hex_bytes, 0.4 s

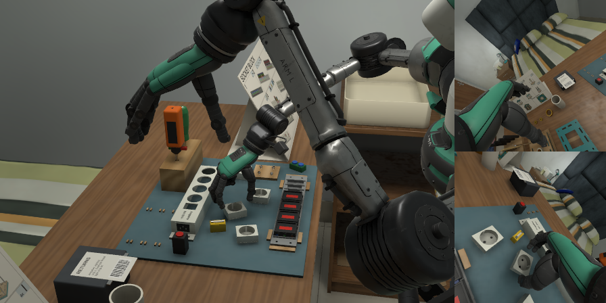R -3 720 1147, 0 100 0, -95 0 -31, 60, tips 15 9 124, 24 84 125, 6 84 125, -10 41 66, -22 39 60. L -73 313 678, 0 100 1, 98 0 -20, 96, tips 15 12 123, 21 -106 124, 4 -106 125, -13 -107 122, -28 -104 102. Base. Camera 775, -1 45 89, 100 3 0

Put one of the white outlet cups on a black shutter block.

8028068B07E88107FC60C800800800800800800800800800800800800800800800800800800800800800000800800800800800800800800800800800800800800800800800800
